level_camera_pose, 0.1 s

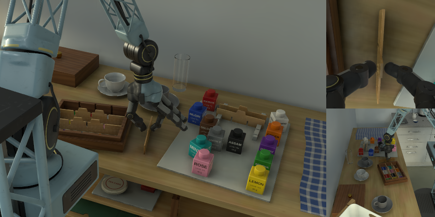R 4 792 1167, 13 99 -2, 99 -13 -11, 12, tips 0 -19 176, 30 119 162, 0 16 178, -30 124 157. Base. Camera 849, 4 53 85, 100 -7 0
R501698542513599498599487489012t500500500i500500500m500500500r500500500 B500500500

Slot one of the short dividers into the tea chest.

R501698542513599498599487489002t500505500i500506494m500496500
